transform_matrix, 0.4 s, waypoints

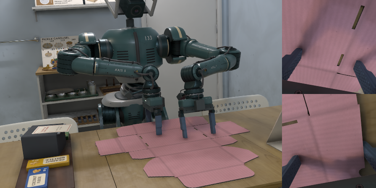R 432 -18 15, 3 0 -100, -100 -4 -3, 110. L 556 112 17, 25 0 -97, -3 100 0, 96. Base. Camera 1561 -309 398, -95 21 -21, 23 97 -6
right matrix: 0.041 -0.999 0.035 0.432 -0.999 -0.041 0.002 -0.018 0.000 -0.035 -0.999 0.015; gripper: 0.110
left matrix: -0.968 -0.026 0.250 0.556 -0.026 1.000 0.005 0.112 -0.250 -0.002 -0.968 0.017; gripper: 0.096
base: 0.000 0.000 0.000

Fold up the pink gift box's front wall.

right matrix: 0.019 -0.999 0.043 0.449 -1.000 -0.018 0.004 -0.017 -0.004 -0.043 -0.999 0.040
left matrix: -0.977 -0.009 0.213 0.552 -0.011 1.000 -0.008 0.112 -0.213 -0.010 -0.977 -0.006
